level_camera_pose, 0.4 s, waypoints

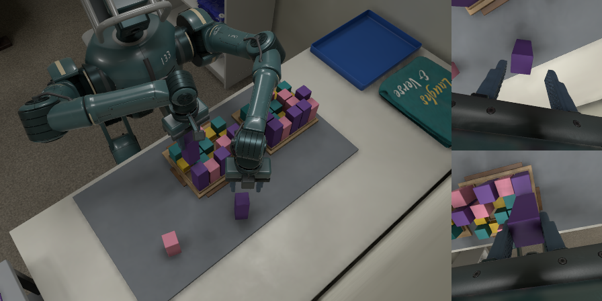R -93 833 551, 0 100 -1, -78 0 -63, 38. L 60 906 449, 0 100 0, 100 0 -1, 57. Base. Camera 1075, 1 85 53, 100 -1 0
R477708388500600499422500437038 L515726362500600500600500499057 B500500500

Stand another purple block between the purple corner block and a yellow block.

R476709390500600500422500437000 L513732359501600499600500509057
